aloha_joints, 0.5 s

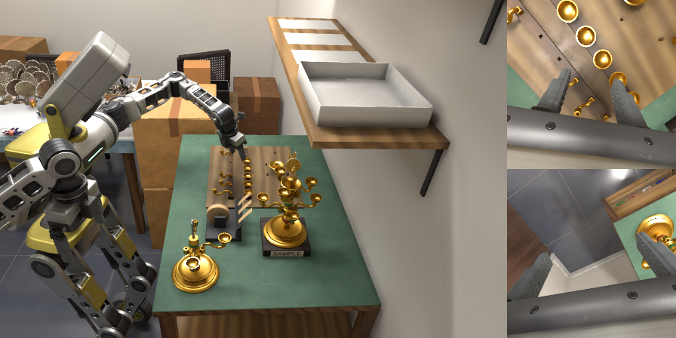R joints 156 73 -115 118 -54 115 -131, 280 -319 347, 0 0 -100, 0 100 0, 110. L joints 105 69 -106 107 -106 87 94, 454 390 146, 20 28 -94, 82 -57 0, 53. Torso joints 428. Base. Camera 735 -818 966, -14 80 -58, 98 21 5
[1.834, 1.198, -1.854, 1.875, -1.842, 1.527, 1.642, 0.48, 2.723, 1.276, -2.002, 2.060, -0.947, 2.011, -2.286, 1.00, 0.428, 0.000, 0.000, 0.000]

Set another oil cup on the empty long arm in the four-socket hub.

[1.679, 1.179, -1.878, 1.506, -1.888, 1.465, 1.846, 0.48, 2.723, 1.276, -2.002, 2.059, -0.947, 2.012, -2.286, 1.00, 0.428, 0.000, 0.000, 0.000]
